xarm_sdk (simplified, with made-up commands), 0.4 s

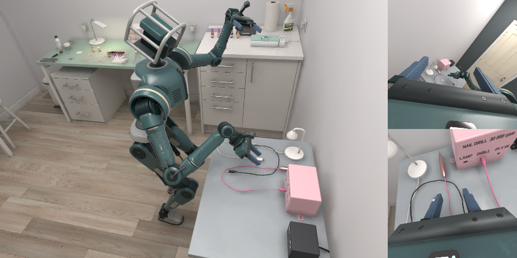R 539 -240 92, 71 -2 -71, -2 -100 2, 49. L 445 275 487, 52 -85 -7, -80 -51 32, 110. Base. Camera 489 -1061 962, -21 73 -65, 97 22 -7
right.set_servo_cartesian([539.0, -240.4, 91.8, 178.8, -44.9, -0.1])
right.set_gripper_position(376)
left.set_servo_cartesian([444.9, 275.3, 487.0, 102.5, -71.1, 19.4])
left.set_gripper_position(850)
base.move(0.0, 0.0, 0.0)

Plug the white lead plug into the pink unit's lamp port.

right.set_servo_cartesian([508.8, -171.0, 68.1, 178.8, -44.9, -0.6])
left.set_servo_cartesian([445.0, 275.5, 486.8, 102.5, -71.1, 19.5])
base.move(0.2, 0.0, 0.0)
